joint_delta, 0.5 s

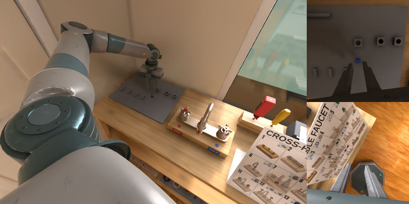R joints 104 58 -95 129 -80 90 -54, 463 -276 307, 0 0 -100, -82 -58 0, 40. L joints 85 69 -109 87 -91 66 -137, 556 560 74, 0 0 -100, 41 -91 0, 28. Torso joints 764. Base. Head 47 48. Camera 108 59 707, 45 49 -75, 73 -68 0

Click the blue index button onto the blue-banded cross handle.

L447474496465495447496500 B500500500
